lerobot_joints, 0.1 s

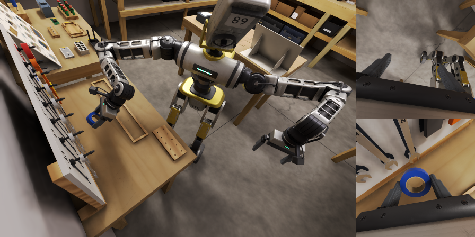R joints 72 59 -77 118 40 -103 -79, 475 -340 146, 44 -50 -75, -75 -66 -1, 65. L joints 34 106 -25 126 107 -91 28, 286 391 212, 0 0 -100, 0 -100 0, 110. Torso joints 335. Base. Camera 738 89 760, -60 -15 -79, -43 89 16
{"right_j1.pos": 72.4, "right_j2.pos": 59.3, "right_j3.pos": -76.8, "right_j4.pos": 118.1, "right_j5.pos": 40.3, "right_j6.pos": -102.6, "right_j7.pos": -78.9, "right_grip.pos": 59, "left_j1.pos": 34.4, "left_j2.pos": 106.2, "left_j3.pos": -24.7, "left_j4.pos": 126.0, "left_j5.pos": 107.2, "left_j6.pos": -90.7, "left_j7.pos": 28.1, "left_grip.pos": 100, "t1.pos": 335.0, "forward.pos": 0.0, "left.pos": 0.0, "turn_left.pos": 0.0}

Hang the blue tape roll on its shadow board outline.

{"right_j1.pos": 70.6, "right_j2.pos": 75.3, "right_j3.pos": -77.8, "right_j4.pos": 128.3, "right_j5.pos": 31.6, "right_j6.pos": -93.9, "right_j7.pos": -83.6, "right_grip.pos": 54, "left_j1.pos": 34.5, "left_j2.pos": 106.3, "left_j3.pos": -24.7, "left_j4.pos": 126.1, "left_j5.pos": 107.2, "left_j6.pos": -90.6, "left_j7.pos": 28.1, "left_grip.pos": 100, "t1.pos": 335.1, "forward.pos": -0.2, "left.pos": 0.0, "turn_left.pos": 0.0}
